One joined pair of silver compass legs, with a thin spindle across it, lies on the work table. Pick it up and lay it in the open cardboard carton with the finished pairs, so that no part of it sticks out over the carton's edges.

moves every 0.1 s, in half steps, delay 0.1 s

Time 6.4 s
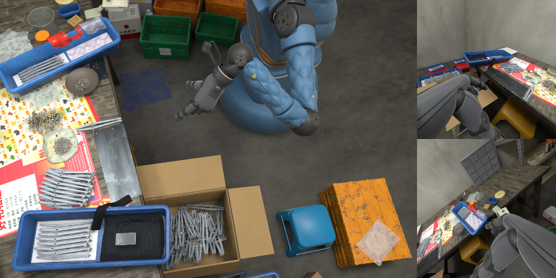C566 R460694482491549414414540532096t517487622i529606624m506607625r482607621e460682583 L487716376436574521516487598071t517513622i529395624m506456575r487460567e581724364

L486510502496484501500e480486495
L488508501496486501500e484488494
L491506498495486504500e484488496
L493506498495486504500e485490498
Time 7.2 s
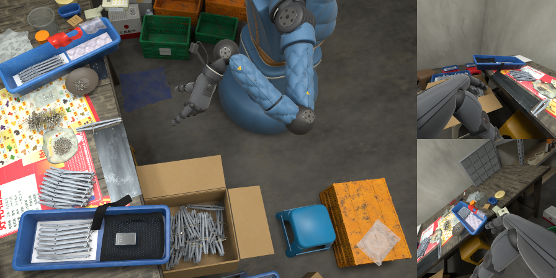C566 R459695482491550414414540532096t517487622i529606624m506607625r482607621e460682583 L482721374430572501495494600071t517513622i529395624m506456575r487460567e575717362

L497502497495490504500e491494496
L499500498495492506500
L501500496495492506500e494496500
L501500498497492503500
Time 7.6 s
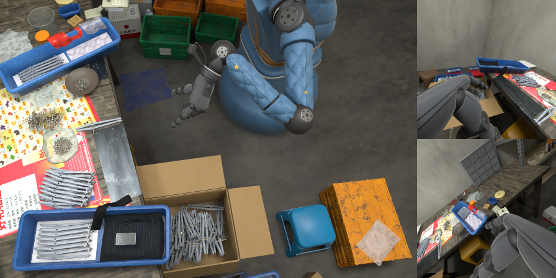C566 R459695482491550414414540532096t517487622i529606624m506607625r482607621e460682583 L481722372428569493488497599071t517513622i529395624m506456575r487460567e574715361

L501498498497494503500e492494500
L501500498497496503500
L501496498497496503500e496494499
L502498499
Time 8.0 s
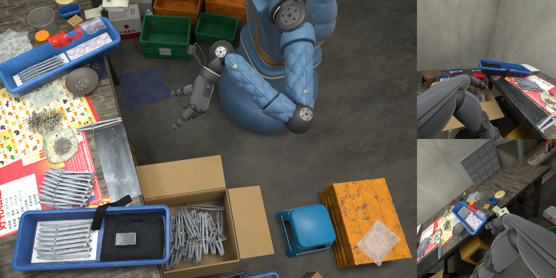C566 R459694482491549414414540532096t517487622i529606624m506607625r482607621e460682583 L481722371427567488484500599071t517513622i529395624m506456575r487460567e574713361

L502496499498498501500
hold
hold
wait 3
L501494504
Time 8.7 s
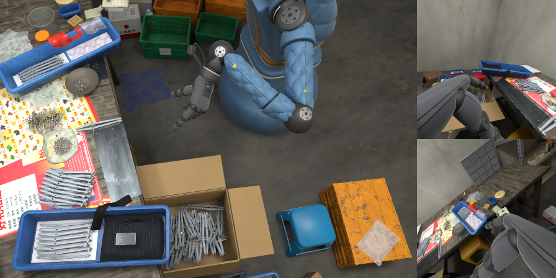C566 R459695482491549414414540532096t517487622i529606624m506607625r482607621e460682583 L481722371427567487482501598071t517513622i529395624m506456575r487460567e573713361

hold
hold
L501496502i500501501
L488498501500498500500t500494502i499511502
L470500503502498499500t500489502i498517500
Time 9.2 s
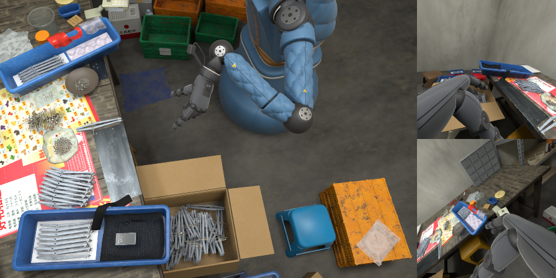C566 R459695482491549414414540532096t517487622i529606624m506607625r482607621e460682583 L481722371427567487483501598071t517513622i529395624m506456575r487460567e573713361

L453502503502496499500t500488502i499514499
L442500502501496498500t500489499i499510492
L430500504503494495500t500490494i499510486e416516520
L423498506503492497500t500491490i499511486e410510526
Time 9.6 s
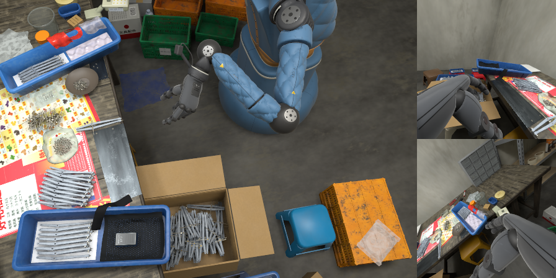C566 R459695482491550414414540532096t517487622i529606624m506607625r482607621e460682583 L471723371428568486480499598049t517500624i527413623m506456575r487460567e561717363

L421498507503490497500t500489485i500503493e408508533
L421500507503490495500t500490488i500503497e411506538
L418502505505490494500t500494501i500505498m500500499r500500499e414500542
L418502505505490496500t500501501i500501499m500501500r500500499e418496547
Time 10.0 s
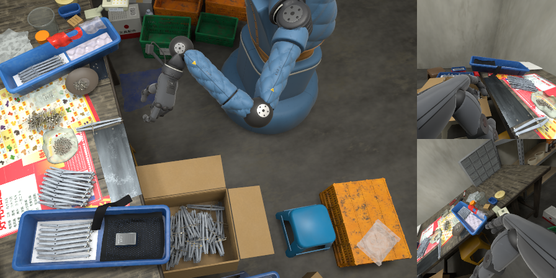C566 R459695482491550414414540532096t517487622i529606624m506607625r482607621e460682583 L453723372432571483473497596030t517486610i527422610m506456575r487460567e542719370

L420506505503490495500t500499499i500502499m500501500e423494550
L422510504503490495500t501489494i499509497m500500498r500500498e430492552
L425518501503492497500t500501498i500500501m500499500r500500501e436492552
L433524499504494499500t500501498i500499501r500500501
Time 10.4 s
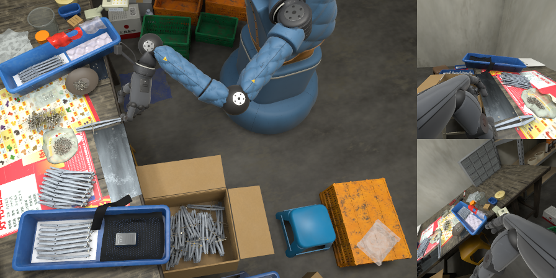C566 R459695482491550414414540532096t517487622i529606624m506607625r482607621e460682583 L435726372437575480466496594023t517482609i526428608m506457574r487460566e525717380

R502498501 L447528497502494499500i501494502
L459532495502496499500t500500499
L470530496
L480524495
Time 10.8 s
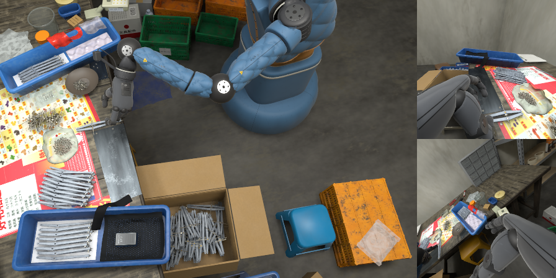C566 R459695482491549414414540532096t517487622i529606624m506607625r482607621e460682583 L422732372439577479461494592026t517483607i527425609m506456575r487460567e515716389

L491512498
hold
hold
hold
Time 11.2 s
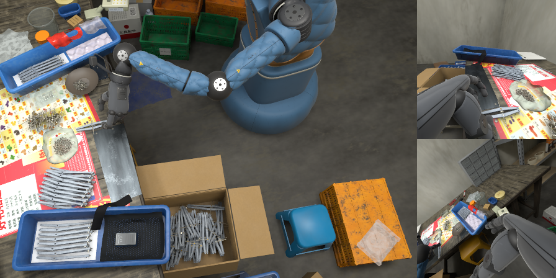C566 R459695482491549414414540532096t517487622i529606624m506607625r482607621e460682583 L419736371439576480462494592025t517482607i527425609m506456575r487460567e514717391

L502498499
L498502499501500496500
L489508497501500489500
L482512497502500487500
L484512496504500484500
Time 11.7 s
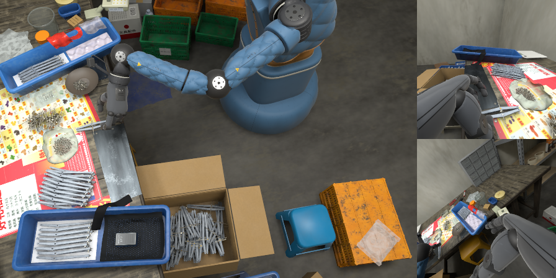C566 R459695482491549414414540532096t517487622i529606624m506607625r482607621e460682583 L418737371442579480461495592025t517482607i527425609m506456575r487460567e512716393

L488510495504502484500
L491510496502502487500
L493512498503500489500
L498514501503500489500
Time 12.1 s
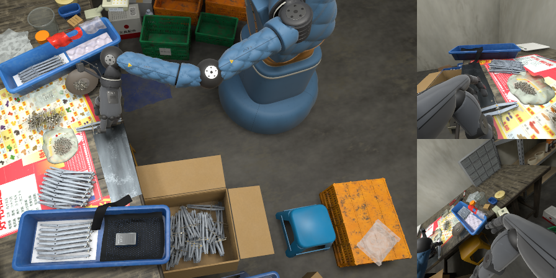C566 R459695482491549414414540532096t517487622i529606624m506607625r482607621e460682583 L415741370451585483462497592025t517482607i527425609m506456575r487460567e507712400

L500512500
L502512499499500498500
L504510501
hold
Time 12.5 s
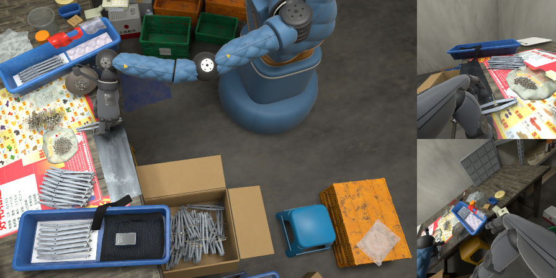C566 R459695482491549414414540532096t517487622i529606624m506607625r482607621e460682583 L414745369456588484461498592025t517482607i527425609m506456575r487460567e504711405

hold
hold
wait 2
L506496500
hold
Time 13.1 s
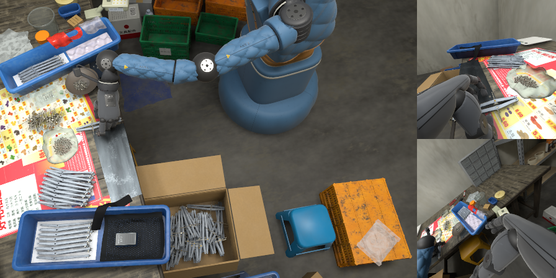C566 R459695482491549414414540532096t517487622i529606624m506607625r482607621e460682583 L414745369456588484461498592025t517482607i527425609m506456575r487460567e504711405

hold
hold
L505500503502502499500t500495500i500506500
L505504503t500489500i499511500
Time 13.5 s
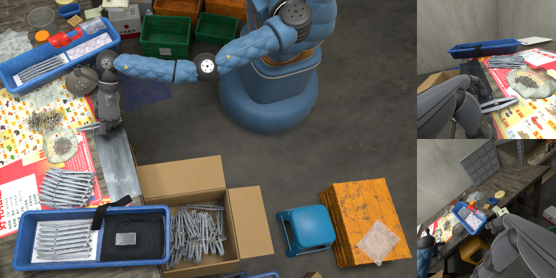C566 R459695482491549414414540532096t517487622i529606624m506607625r482607621e460682583 L414745369456588484462498592025t517482607i527425609m506456575r487460567e504711404

L505504503t500489500i499512500
Lt500492500i499512500
Lt500495500i500505500
Lt499500500i500501499
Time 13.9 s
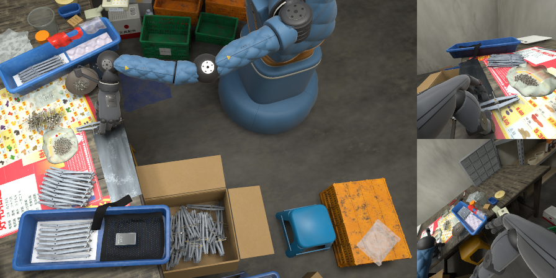C566 R459695482491549414414540532096t517487622i529606624m506607625r482607621e460682583 L414746370456588485462497593008t517471608i525438610m506456575r487460567e505712404

Lt500506499i500502498m500501499r500500499
Lt501503498i500505497m500501497r500500497
Lt501500498i500506497
Lt500501500i500502499m500500497r500500497
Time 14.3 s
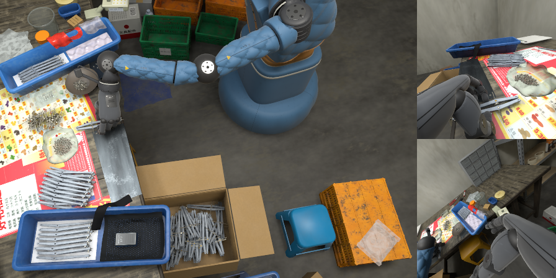C566 R459695482491549414414540532096t517487622i529606624m506607625r482607621e460682583 L414747370456588485462497593010t518475607i525440608m506457573r487460565e505712404

Lt500498500i500503500m500500497r500500497
Lt500497500i500504500m500500497
Lm500500497r500499498
Lt500496499i500506498r500499498
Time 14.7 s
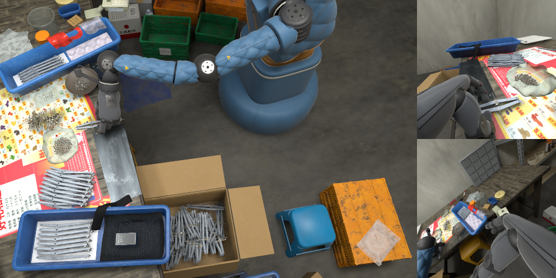C566 R459695482491549414414540532096t517487622i529606624m506607625r482607621e460682583 L414746370456588485462497593008t518474607i525441609m506457569r487460561e505712404

L504492499t500496498i499507497m500499498r500499498
L504482499t500495498i499508496m500499498r500499498
L502468501i499509495m500499498r500499498
L503458503t501495497m500500498r500499498
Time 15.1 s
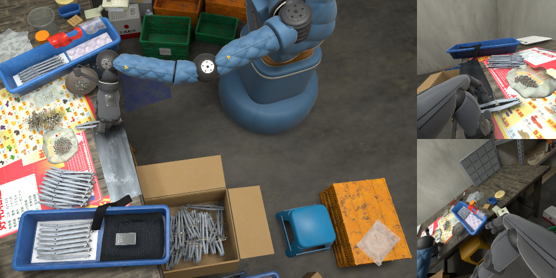C566 R459695482491549414414540532096t517487622i529606624m506607625r482607621e460682583 L414744369456589485462497592008t517472608i525440610m506456567r487458559e504711404

L505454503i499510495m500500498
L504454501m500500498r500500499
L504468501i499509495r500500499
hold
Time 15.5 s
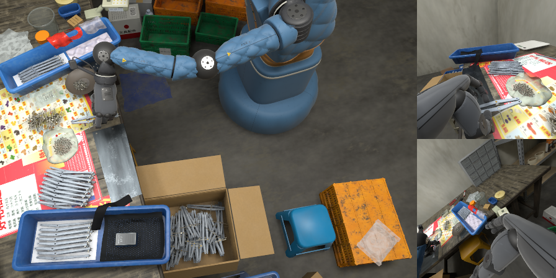C566 R459695482491549413414540532096t517487622i529606624m506607625r482607621e460682583 L414735370456588485462497593008t517472608i525441610m506455564r486457557e504707404

hold
L525496493500500506500e521514465
L547496482497500511500
L568500470496498514500
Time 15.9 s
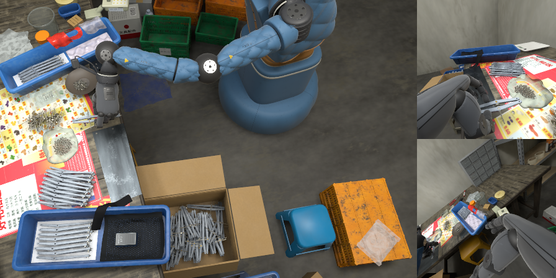C566 R459695482491549413414540531096t517487622i529606624m506607625r482607621e460682583 L417735368453587484462497593008t517472608i525441610m506455564r486457557e506707401

L582502468496498516500
L593504460498498515500
L599506454498498513500
L601512452498498513500i499510494e601526433
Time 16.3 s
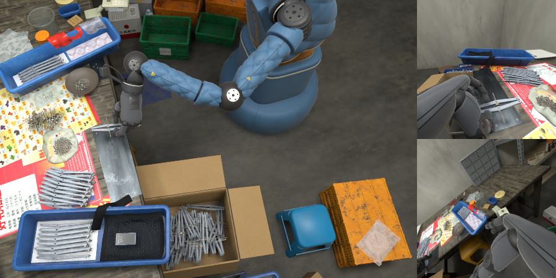C566 R459695482491549414414540531096t517487622i529606624m506607625r482607621e460682583 L434736361444581481462495592008t517472608i525441610m506455564r486457557e523717382

L598518451497498511500e603518441
L595522447496498509500e602514451
L591528446498498509500e603508460
L586532444498498509500t501495497e601500468
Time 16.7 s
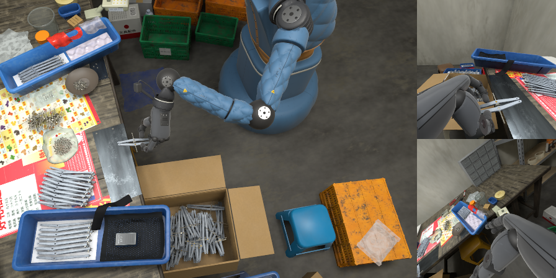C566 R459695482491549414414540531096t517487622i529606624m506607625r482607621e460682583 L455740349437575478461494592008t517472608i525441610m506455564r486457557e546722369

L581538443e595494476
L576544440499498502500e587488483
L569550438499498502500
L563556436
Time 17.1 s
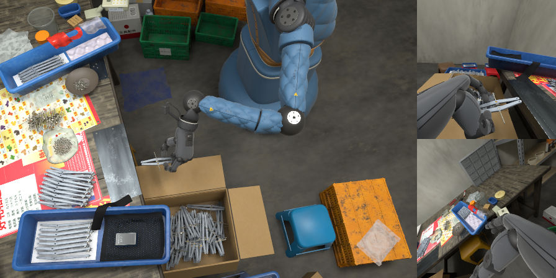C566 R460695482491549414414540531096t517487622i529606624m506607625r482607621e460682583 L472750336435572477460493591008t517472608i525441610m506455564r486457557e569720363

L556558434
L549562432501498498500
L542564431501498496500
L536566431501500496500
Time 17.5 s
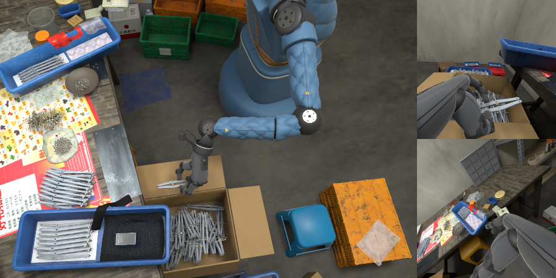C566 R459695482491550414414540532096t517487622i529606624m506607625r482607621e460682583 L483764321435573477459493591008t517472608i525441610m506455564r486457557e581717362

L532568430500500494500
L527568434502500491500
L521566438502500491500e473526506
L519560444502500491500
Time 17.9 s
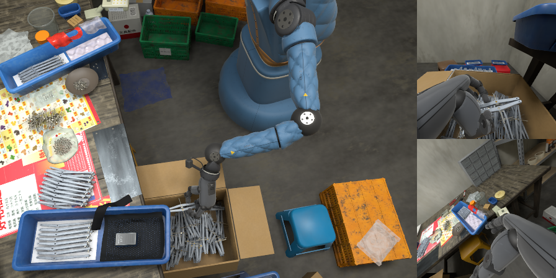C566 R459695482491550414414540532096t517487622i529606624m506607625r482607621e460682583 L490780306439576478459494591008t517472608i525441610m506455564r486457557e581720363

L515556450502500491500
L511556459504500491500
L506550465504500491500
L506544471502500491500
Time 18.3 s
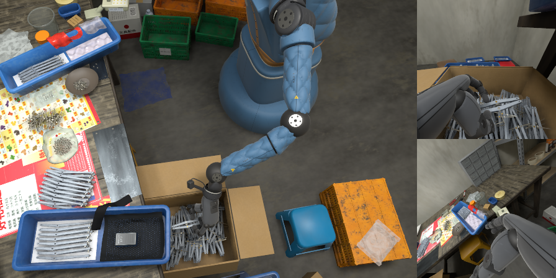C566 R459695482491550414414540532096t517487622i529606623m506607625r482607621e460682583 L493794295444581480459494591008t517472608i525441610m506455564r486457557e575726364

L505540480502500491500
L504536486502500491500
L501530489500500492500
L502524493500498494500
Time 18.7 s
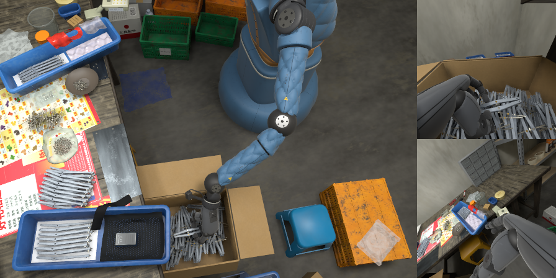C566 R459695482491550414414540532096t517487622i529606624m506607625r482607621e460682583 L494804290450585482459496591008t517472608i525441610m506455564r486457557e566732367

L501516498501498496500
L502508499
L501500502499500498500
Lt501495497
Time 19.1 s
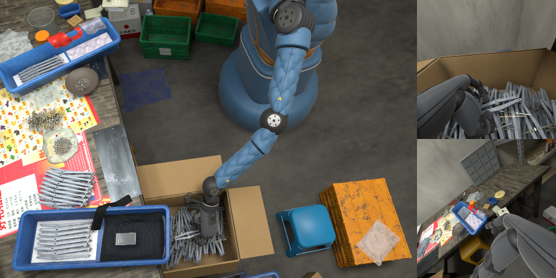C566 R459695482491549414414540532096t517487622i529606624m506607625r482607621e460682583 L494808289453586482458496591008t517472608i525441609m506455564r486457557e560735370

L503496503
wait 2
Lt501495497i499509495
Lt501498499i500504498
Lt500501500i500499500
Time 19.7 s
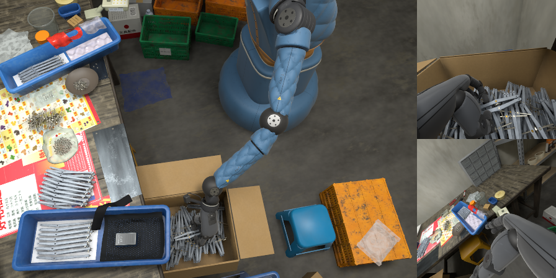C566 R459695482491550414414540532096t517487622i529606623m506607625r482607621e460682583 L494808289453586482459497591008t517472609i525441609m506455564r486457557e560735370

hold
Lt500502500i500498500
Lt500504500i501494500m500500502r500501502
Lt500508499i501489500m500500506r500501505
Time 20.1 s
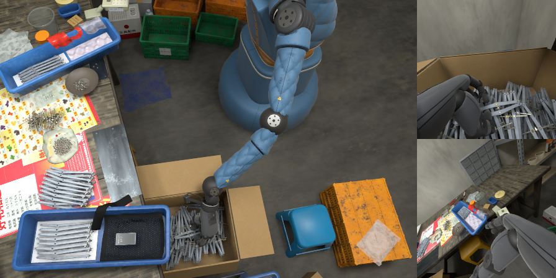C566 R459695482491550414414540532096t517487622i529606623m506607625r482607621e460682583 L494808289453586482458497591009t517474609i525440609m506455564r486457557e560735370

Lt500509501i501487500r500502506
Lt500505500m500500506r500502506
Lt500501499m500500505r500501505
Lm500501504
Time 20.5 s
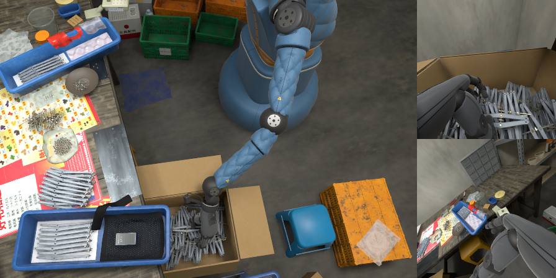C566 R459695482491550414414540532096t517487622i529606624m506607625r482607621e460682583 L494808289453586482458497591025t517482609i526427609m506456570r487460563e560735370

L503480503m500501503
L506462507r500500501
L517440508499500502500m500500501
L527424513499500504500
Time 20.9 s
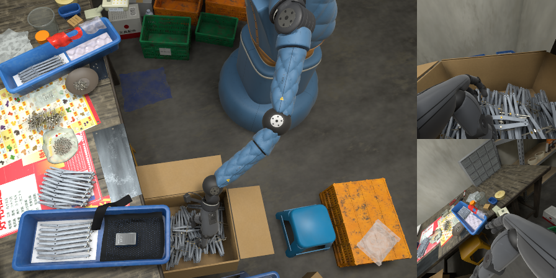C566 R459695482491550414414540532096t517487622i529606623m506607625r482607621e460682583 L495805289453586482458497591024t517482607i526426609m506457575r487460566e563733368

L536410517497500511500e580438473
L544404521496500516500
L548406523495500518500
L547410524495500520500
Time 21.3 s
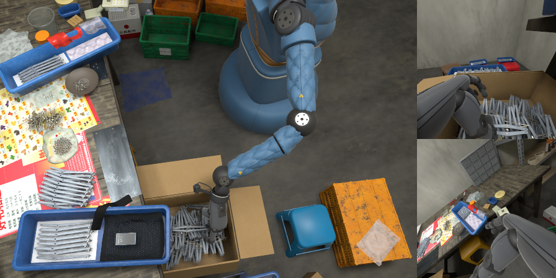C566 R460695482491549414414540532096t517487622i529606624m506607625r482607621e460682583 L502787292447582479458496591024t517482607i526426609m506456575r487460566e581720363

L544424521496500516500
L536438517497500511500
L522460512
hold
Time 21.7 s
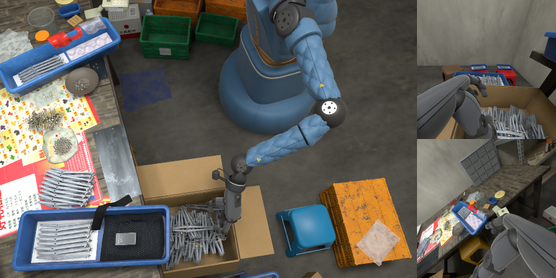C566 R459695482491549414414540532096t517487622i529606624m506607625r482607621e460682583 L510770296438575476459494591024t517482607i526426609m506456575r487460566e595704363

hold
hold
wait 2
L501494502
L498494501
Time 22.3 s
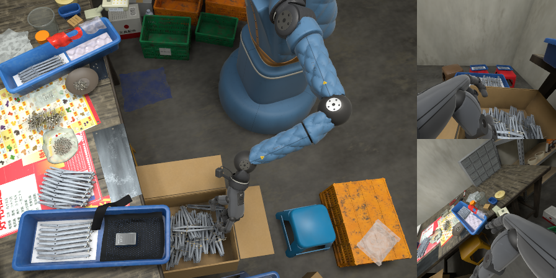C566 R459695482491550414414540532096t517487622i529606624m506607625r482607621e460682583 L512769297437574477459494591024t517482607i526426609m506456575r487460566e596702363

hold
L501496502
hold
hold
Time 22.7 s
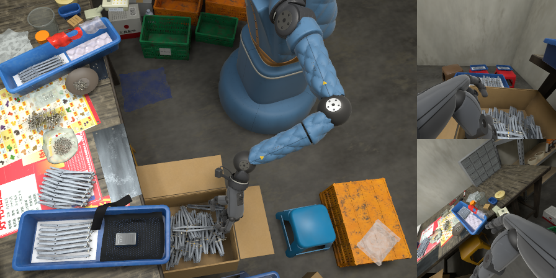C566 R459695482491550414414540532096t517487622i529606624m506607625r482607621e460682583 L511769297437574477459494591024t517482607i526426609m506456575r487460566e596702363

hold
hold
hold
hold
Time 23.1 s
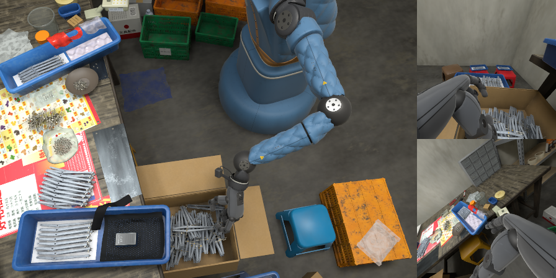C566 R459695482491550414414540532096t517487622i529606624m506607625r482607621e460682583 L511769297437574477459494591024t517482607i526426609m506456575r487460566e596702363

hold
hold
hold
hold
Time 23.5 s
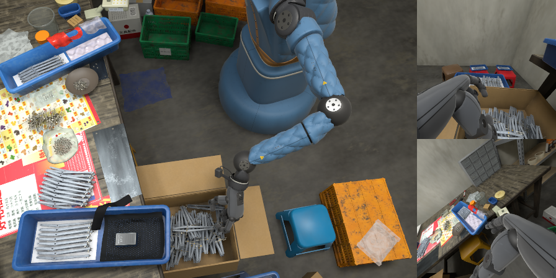C566 R459695482491550414414540532096t517487622i529606624m506607625r482607621e460682583 L511769297437574477459494591024t517482607i526426609m506456575r487460566e596702363

done
